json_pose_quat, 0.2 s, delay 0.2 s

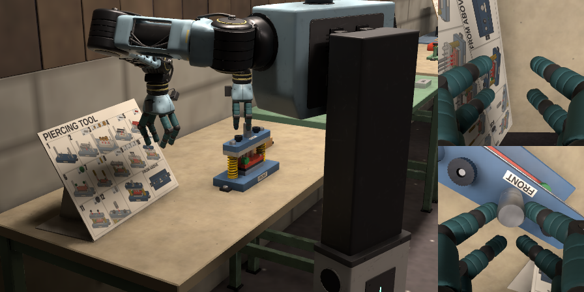R 500 -159 177, 0 0 -100, -80 60 0, 21, tips 18 -18 131, 19 19 131, -19 13 129, -19 -12 129. L 487 154 189, 0 0 -100, -94 -34 0, 34, tips 18 25 131, 19 -25 131, -19 -25 131, -19 25 131. Base. Camera -849 992 665, 75 -59 -30, -62 -78 -1
{"right": {"position": [0.500, -0.159, 0.177], "rotation": [0.000, 0.447, -0.894, 0.000], "gripper": 0.021, "thumb": [0.018, -0.018, 0.131], "index": [0.019, 0.019, 0.131], "middle": [-0.019, 0.013, 0.129], "ring": [-0.019, -0.012, 0.129]}, "left": {"position": [0.487, 0.154, 0.189], "rotation": [0.000, 0.818, -0.576, -0.002], "gripper": 0.034, "thumb": [0.018, 0.025, 0.131], "index": [0.019, -0.025, 0.131], "middle": [-0.019, -0.025, 0.131], "ring": [-0.019, 0.025, 0.131]}, "base": [0.000, 0.000, 0.000]}

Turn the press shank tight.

{"right": {"position": [0.507, -0.169, 0.176], "rotation": [0.000, 0.132, -0.991, 0.001], "gripper": 0.006, "thumb": [0.018, -0.013, 0.129], "index": [0.019, 0.010, 0.129], "middle": [-0.019, 0.012, 0.129], "ring": [-0.019, -0.011, 0.129]}, "left": {"position": [0.486, 0.153, 0.189], "middle": [-0.019, -0.024, 0.131], "ring": [-0.019, 0.024, 0.131]}}
